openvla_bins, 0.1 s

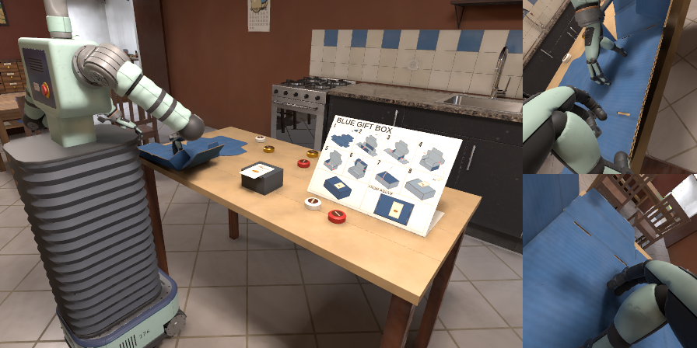R -387 -89 1497, -1 91 42, -59 -35 73, 75, tips 13 -7 104, 18 81 105, 3 81 105. L -595 -150 1464, 0 91 41, -97 10 -24, 29, tips 13 -11 91, 13 -68 92, 5 -37 62. Base. Camera 545, 1 -91 -41

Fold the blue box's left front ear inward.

128 128 128 128 128 128 255 128 128 128 128 128 128 128 128 128 128 128 128 128 128 128 91 128 128 128 128 128 128 128 128 128 128 128 128
